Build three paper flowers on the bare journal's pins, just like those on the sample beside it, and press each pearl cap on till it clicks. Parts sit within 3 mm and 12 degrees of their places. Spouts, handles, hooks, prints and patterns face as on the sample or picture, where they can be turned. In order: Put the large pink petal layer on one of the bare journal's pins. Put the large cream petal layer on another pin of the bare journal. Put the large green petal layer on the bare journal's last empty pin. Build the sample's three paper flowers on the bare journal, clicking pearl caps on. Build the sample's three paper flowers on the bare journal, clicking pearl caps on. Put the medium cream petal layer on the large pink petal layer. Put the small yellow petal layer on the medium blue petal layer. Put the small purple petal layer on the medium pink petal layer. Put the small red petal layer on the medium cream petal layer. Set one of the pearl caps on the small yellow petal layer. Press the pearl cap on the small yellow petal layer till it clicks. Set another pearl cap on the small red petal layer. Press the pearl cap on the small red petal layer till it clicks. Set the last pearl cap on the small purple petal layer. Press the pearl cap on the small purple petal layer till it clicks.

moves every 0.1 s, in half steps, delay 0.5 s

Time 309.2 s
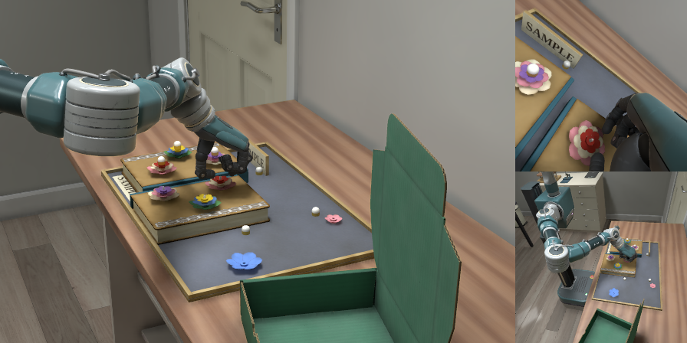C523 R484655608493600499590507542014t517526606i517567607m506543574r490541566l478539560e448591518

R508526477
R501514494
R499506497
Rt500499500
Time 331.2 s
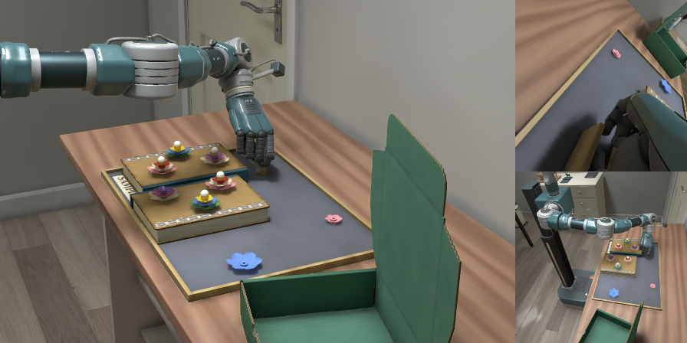C523 R499664647495600497547500412010t518529607i518565608m506543574r490540566l479539560e455599597

R498524499
R498522499
R497516501
R497508501
hold
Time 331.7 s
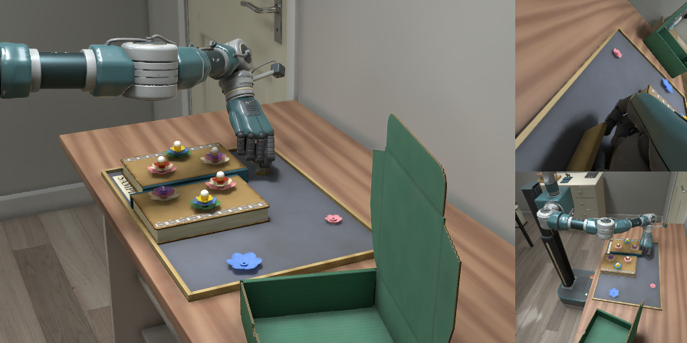C523 R500666647495600497547500412010t518529607i518565608m506543574r490540566l479539560e454599597

hold
Rt500503500i500497500
Rt500505500i500495500
hold
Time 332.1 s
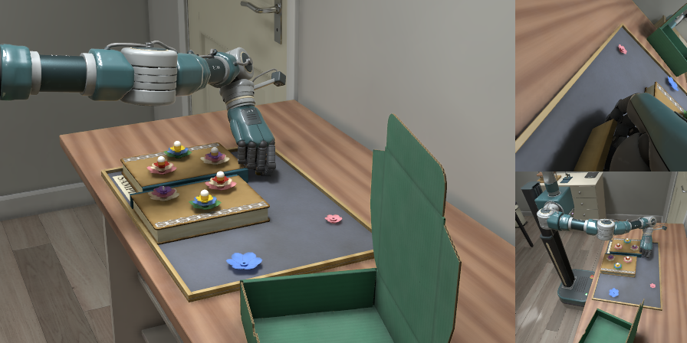C523 R500670647495600497547500412010t518529607i518565608m506543574r490540566l479539560e454602598

Ri501495500
Ri501495500
Rt500498500i500499500
Rt500500498i500498498m500500499r500500499l500500499
Rt501504497i501496497m500500497r500500497l500500497
